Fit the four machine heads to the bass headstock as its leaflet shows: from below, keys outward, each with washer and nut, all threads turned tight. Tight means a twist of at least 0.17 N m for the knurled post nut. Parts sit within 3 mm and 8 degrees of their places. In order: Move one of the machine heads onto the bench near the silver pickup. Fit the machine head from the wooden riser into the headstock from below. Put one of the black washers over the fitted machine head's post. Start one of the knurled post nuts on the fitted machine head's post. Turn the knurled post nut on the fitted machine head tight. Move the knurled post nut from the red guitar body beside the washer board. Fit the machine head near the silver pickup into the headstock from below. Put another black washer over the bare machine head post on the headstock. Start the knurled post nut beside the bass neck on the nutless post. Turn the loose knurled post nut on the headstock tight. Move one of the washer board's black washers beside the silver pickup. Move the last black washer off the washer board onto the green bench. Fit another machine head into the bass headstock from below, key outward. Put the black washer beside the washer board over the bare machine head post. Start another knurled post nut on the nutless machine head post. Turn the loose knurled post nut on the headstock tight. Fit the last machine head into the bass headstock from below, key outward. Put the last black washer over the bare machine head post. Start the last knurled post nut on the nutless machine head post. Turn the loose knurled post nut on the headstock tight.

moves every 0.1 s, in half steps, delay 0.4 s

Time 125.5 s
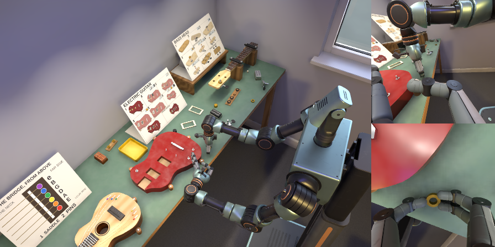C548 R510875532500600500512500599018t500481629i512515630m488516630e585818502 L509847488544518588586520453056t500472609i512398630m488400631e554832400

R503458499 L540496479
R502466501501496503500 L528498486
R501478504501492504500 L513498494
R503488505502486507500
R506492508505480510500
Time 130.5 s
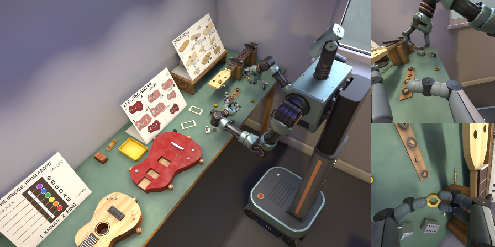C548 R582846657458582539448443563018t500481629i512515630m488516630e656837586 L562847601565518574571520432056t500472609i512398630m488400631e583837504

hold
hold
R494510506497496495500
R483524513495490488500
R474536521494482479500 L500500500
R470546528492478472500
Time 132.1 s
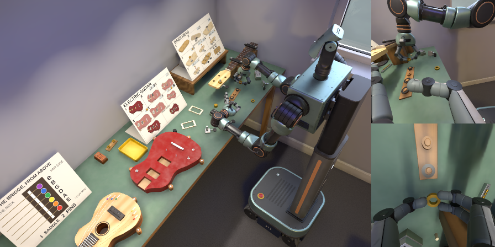C548 R574866669487598512413483547018t500481629i512515630m488516630e640824610 L562848601565518574571520432056t500472609i512398630m488400631e583838504

R506524502
R504526499
R503520499
R501512498
R501506498
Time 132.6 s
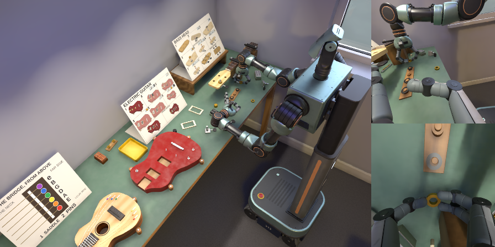C548 R576870672500600500408499538018t500481629i512515630m488516630e635815618 L562848601565518574571521432056t500472609i512398630m488400631e583838504

hold
hold
hold
hold
Rt500502500i500497499
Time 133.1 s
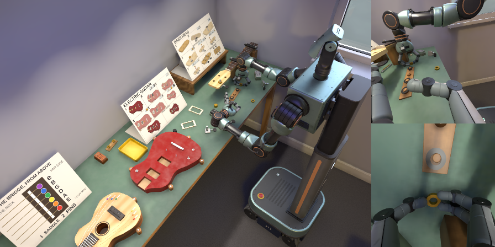C548 R576875673500600500407500538018t500481629i512515630m488516630e635815618 L562848601565518574571520432056t500472609i512398630m488400631e583838504

R501496496
hold
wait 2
Rt500502499i500499499m500498499
Rt500500499i500499500m500499500
Rt500498500i500502500m500502500
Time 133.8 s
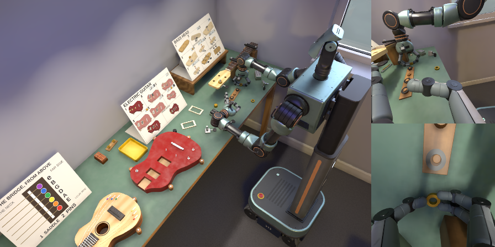C548 R576875672500600500407500538018t500480630i512515630m488515630e635815618 L562848601565518574571520432056t500472609i512398630m488400631e583838504

Rt500497500i500503500m500503500
Rt500496500i500505500m500505500
Rt500495500i500507500m500507500
Rt500497500i500506500
Rt500499500
hold
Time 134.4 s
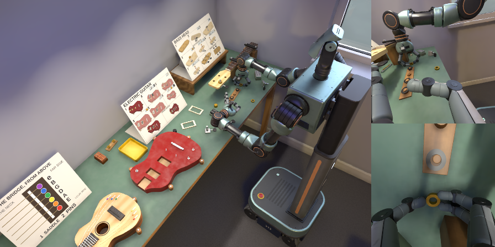C548 R576875672500600500407500538021t500478630i512516630m488517630e635815618 L562848601565518574571520432056t500472609i512398630m488400631e583838504

hold
R501488498
R503472499
R501460498
R503458499
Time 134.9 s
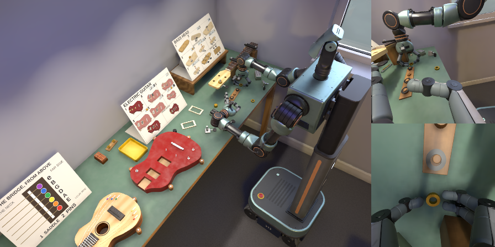C548 R576875672500600500407500538032t500475630i512523631m488524631e635815618 L562848601565518574571520432056t500472609i512398630m488400631e583838504

R501462496
R503470497497498501500
R505480491497492501500
R506488487497486503500
R511498478494476504500
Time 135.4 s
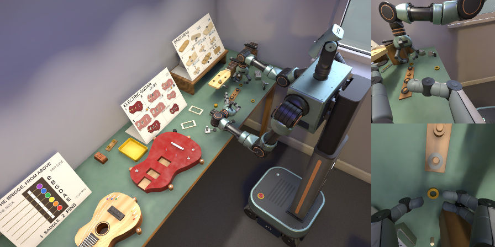C548 R576867672500600500407500538032t500475630i512524631m488524631e635815618 L562848601565518574571520432056t500472609i512398630m488400631e583838504

R521500473491464508500
R538500474491446514500
R554496482495430522500
R570492498500420525500
R582486514508414526500
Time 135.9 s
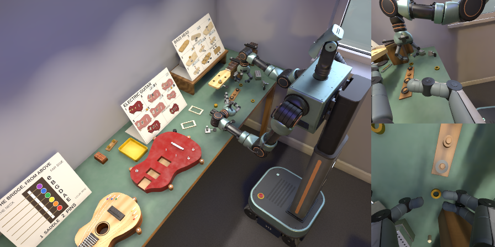C548 R578864669497600497403498525032t500475630i512524631m488524631e637817617 L562848601565518574571520432056t500472609i512398630m488400631e583838504

R584482525517414525500
R587478530524414524500
R588474528527416521500
R587474524529416516500
R582478514530418512500
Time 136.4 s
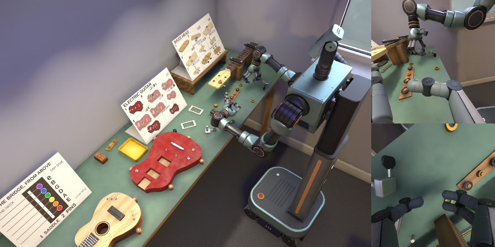C548 R594862668482598491411480459032t500475630i512524631m488524631e656826619 L562848601565518574571520432056t500472609i512398630m488400631e583838504

R573486503527422509500
R564494491522432505500
R549500484516446503500
R537502483512458502500
R524504485508472501500
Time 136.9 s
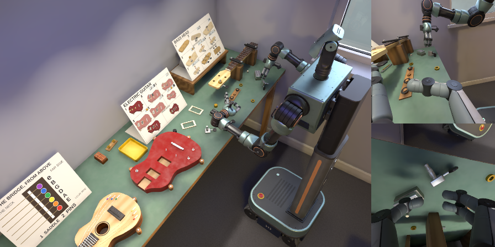C548 R616857674471596498469488406032t500475630i512524631m488524631e688824626 L562848601565518574571520432056t500472609i512398630m488400631e583838504

R514502490504484499500
hold
hold
hold
hold
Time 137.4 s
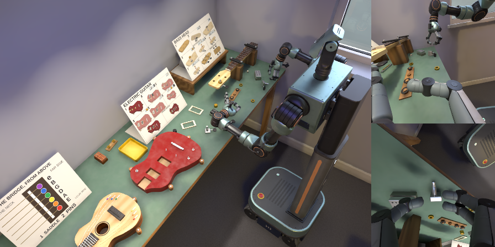C548 R626857671471596497509500400032t500475630i512524631m488524631e707816628 L562848601565518574571520432056t500472609i512398630m488400631e583838504

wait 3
R495510496
R490524497500498500500
R487536496
R485540495500498500500
R483542494
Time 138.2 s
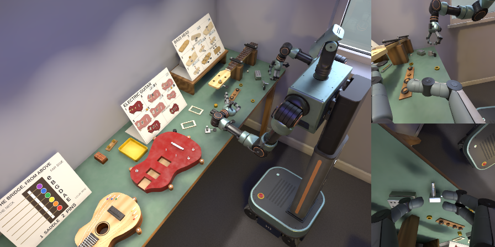C548 R627858671471596497510500401032t500475630i512524631m488524631e708816628 L562848601565518574571520432056t500472609i512398630m488400631e583838504

R485538495
R489532496
R492526498
R495520496500498500500
R497512497
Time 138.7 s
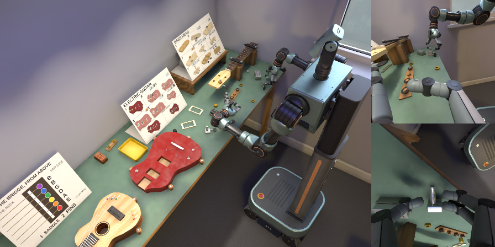C548 R623868670471596496512500401032t500475630i512524631m488524631e701823623 L562848601565518574571520432056t500472609i512398630m488400631e583838504

R499506497
hold
Ri500501501
hold
Rt500506500i500497501m500496500
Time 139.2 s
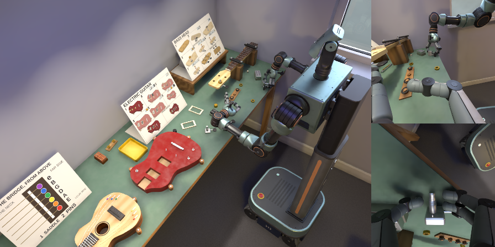C548 R621874670471596496513500401032t500475630i512523630m488524631e697826620 L562848601565518574571520432056t500472609i512398630m488400631e583838504

Ri500496501m500495500
Ri500496501m500495500
Rt500503500i500496501m500495500
Ri500496501m500495500
Rt500502500i500495501m500495500
Rt500503500i500495501m500495500
Rt500504500i500495500m500495500
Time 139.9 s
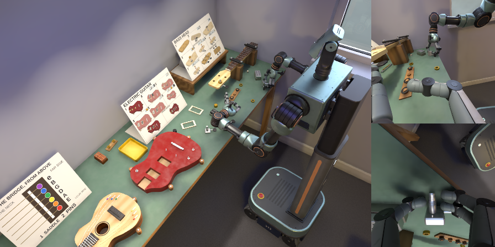C548 R621874670471596496513500401023t500480630i512521630m488520631e697826620 L562848601565518574571520432056t500472609i512398630m488400631e583838504

Ri500495500m500495500
Rt500499500i500495501m500499500
Ri500496501
Rt500502499i500500499m500498499
R500500500t500507497i500499499m500495498
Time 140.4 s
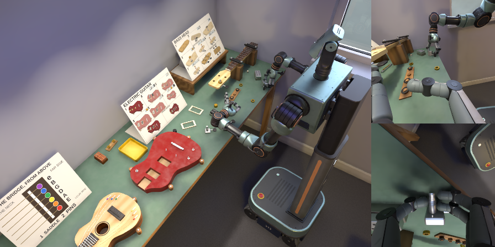C548 R621874670471596496513500401013t500484630i512514630m488513631e697826620 L562848601565518574571521432056t500472609i512398630m488400631e583838504

Rt500510494i500496497m500493496
R501496498i500495497m500492496
R501490498t500509495i500493497
R499482497t500508496m500492496
R495478496
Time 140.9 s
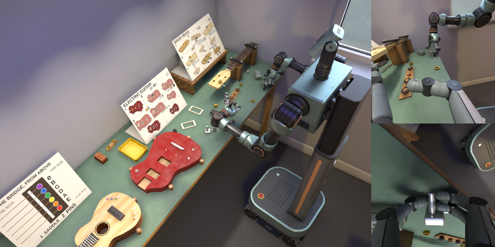C548 R621874670471596496513500401010t500484630i512511630m488511631e697826620 L562848601565518574571520432056t500472609i512398630m488400631e583838504

R491476495
R481468494
R471460491500502500500
R467462485497504503500
R466468483494508506500
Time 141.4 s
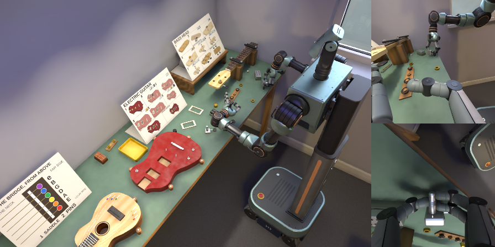C548 R620872670471596496513500401008t500486629i512511630m488511631e697826620 L562848601565518574571520432056t500472609i512398630m488400631e583838504

R466484474484518510500
R467498466474528517500
R464508457461540523500
R460508449450550526500
R458502448442556523500
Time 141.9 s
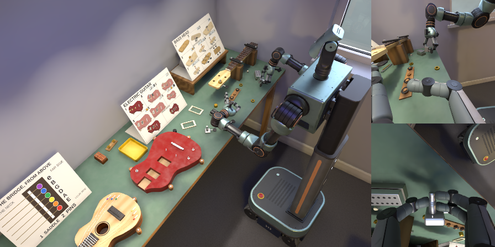C548 R613863668469595495510498400008t500486629i512511630m488511631e691827621 L562848601565518574571520432056t500472609i512398630m488400631e583838504

R459498451436558521500
R463492459435556519500
R467488464431556518500
R473484472431552513500
R478484478429552513500
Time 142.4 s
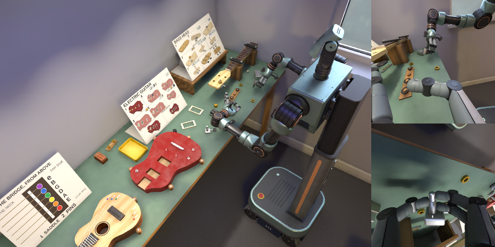C548 R602864656446581477476460412008t500486629i512511630m488511630e693829618 L562848601565518574571520432056t500472609i512398630m488400631e583838504

R481482488427550510500
R485484493424548509500
R491484501424546507500
R494486506424544507500
R498488512422544506500
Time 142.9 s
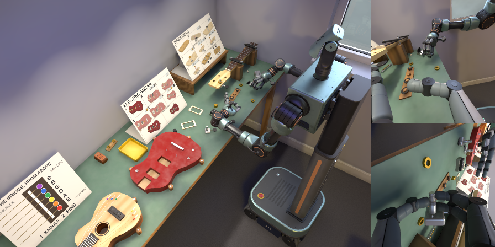C548 R593861648422554468454416472008t500486629i512511630m488511630e697830613 L562848601565518574571520432056t500472609i512398630m488400631e583838504

R503490516424542507500
R508496521422540506500
R511500525422538508500
R512504527428536508500
R515506526432532508500
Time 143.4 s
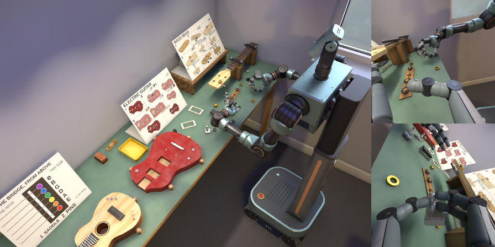C548 R590857649407527477465422552008t500486629i512511630m488511630e702831608 L562848601565518574571520432056t500472609i512398630m488400631e583838504

R516506522446526505500
R515506518456520505500
R511504512472514503500
R506502506482510503500
R504500501491504501500
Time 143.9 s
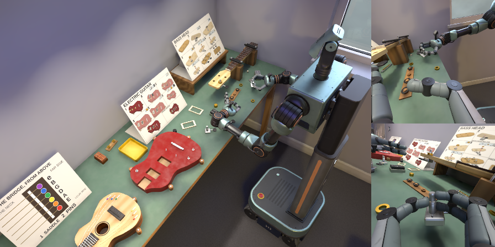C548 R592857657401511497494475597008t500486629i512511630m488511630e705832604 L562848601565518574571520432056t500472609i512398630m488400631e583838504

hold
R501498498
hold
hold
hold
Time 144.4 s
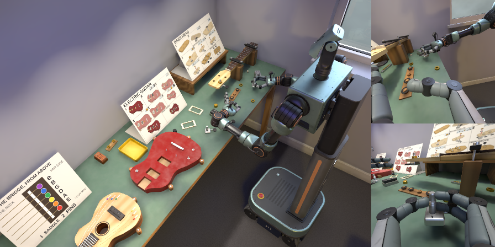C548 R595859660401509507507500600008t500486629i512511630m488511630e707831602 L562848601565518574571520432056t500472609i512398630m488400631e583838504

hold
R499510497503504505500
R499522497506506508500
R501526498506506506500
R501520498505504504500
R501514498
R501510498t500507497i500493496m500492496
R501504498
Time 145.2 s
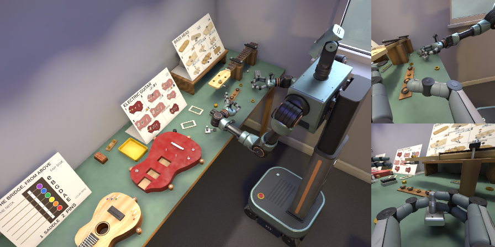C548 R595861660401506509509499600008t500486629i512511630m488511630e705833600 L562848601565518574571520432056t500472609i512398630m488400631e583838504

hold
hold
Rt500504498i500497498m500496498
Rt500500499i500500501m500499500
Rt500499500i500501500m500501500
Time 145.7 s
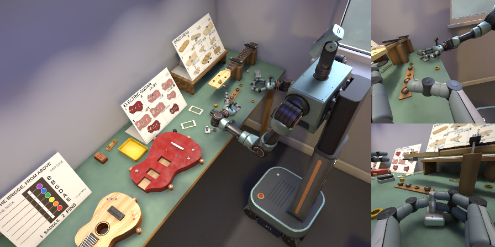C548 R595865660401504511510497599008t500485629i512510629m488511630e703834599 L562848601565518574571520432056t500472609i512398630m488400631e583838504

Rt500498500i500503500m500503500
Rt500497500i500504500m500504500
Rt500492499i500509500m500509499
Rt500486501i500515501m500515500
Rt500490501
Rm500508500
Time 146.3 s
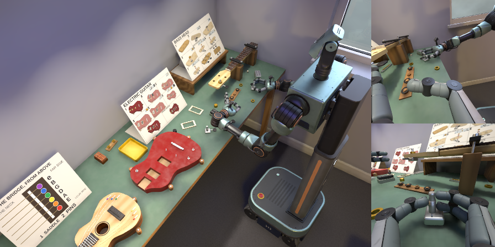C548 R595865660401504511510497599013t500483630i512512630m488513631e703834599 L562848601565518574571520432056t500472609i512398630m488400631e583838504

hold
R503492497
R509484499t500500499
R513474498
R516462497
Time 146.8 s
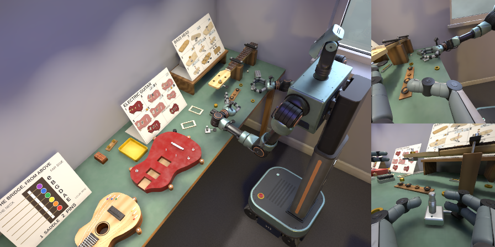C548 R595865660401504511510497599040t500470630i512527631m488528631e703834599 L562848601565518574571520432056t500472609i512398630m488400631e583838504

R518456497
R518452497
R512456502492498498500
R499464510483496493500
R481474519475494486500
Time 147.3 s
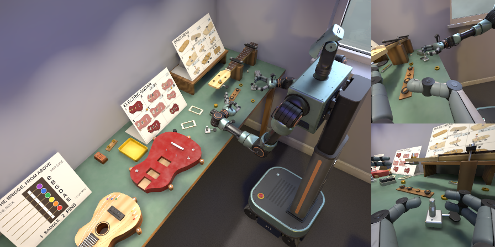C548 R598859660401504511510497599041t500470629i512528631m488528631e707832600 L562848601565518574571520432056t500472609i512398630m488400631e583838504

R469482526470494482500
R462482528464496480500
R462480528461498477500
R460474525456498473500
R462472521454500468500
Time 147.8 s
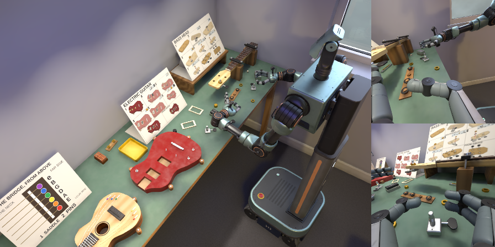C548 R597851663401513506507510599041t500470629i512528631m488528631e713827606 L562848601565518574571520432056t500472609i512398630m488400631e583838504

R467472517452504461500
R472474514450510452500
R484484512451518444500
R494494511451526436500
R508506509455536431500
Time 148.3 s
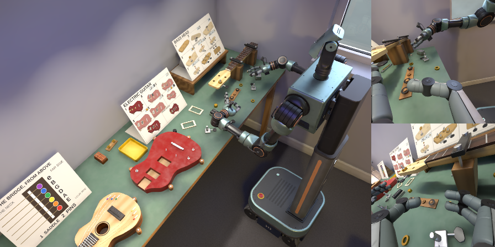C548 R587846670407536495512544589041t500470629i512528631m488528631e701827617 L562848601565518574571520432056t500472609i512398630m488400631e583838504

R517518506463544431500
R523528501472552432500
R528534499477556434500
R528536497486556441500
R528536492493554445500
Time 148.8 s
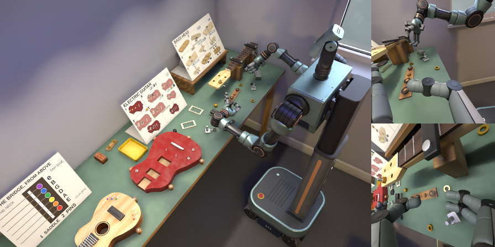C548 R585845673436576489559558557041t500470629i512528631m488528631e679824626 L562848601565518574571520432056t500472609i512398630m488400631e583838504

R526532492498548453500
R522526490503540463500
R518520491505530472500
R513512492504520480500
R508506494502512488500
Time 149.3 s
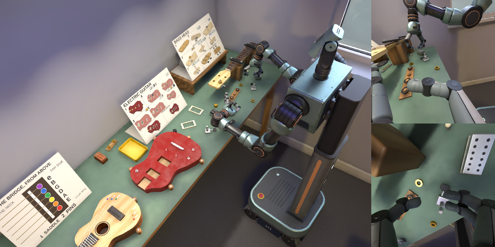C548 R593855673481598495598519508041t500470629i512528631m488528631e659824623 L562848601565518574571520432056t500472609i512398630m488400631e583838504

hold
hold
hold
hold
hold
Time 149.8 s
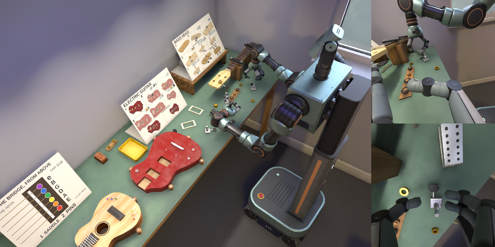C548 R597860672500600500599500487041t500470629i512528631m488528631e651825619 L562848601565518574571520432056t500472609i512398630m488400631e583838504

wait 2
R502514501502504501500
R502532501502508501500
R501546498500508500500
R501550498500508500500
R501544498
R503536499
R503526499
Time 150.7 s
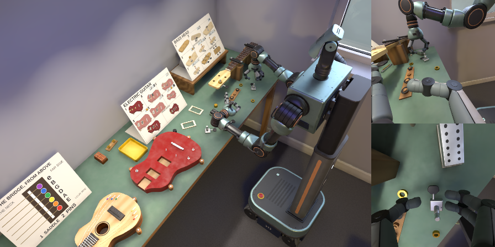C548 R597863672500600501599500485041t500470629i512528631m488528631e652825618 L562848601565518574571520432056t500472609i512398630m488400631e583838504

R501516498
hold
R501502498
Ri500501500
hold
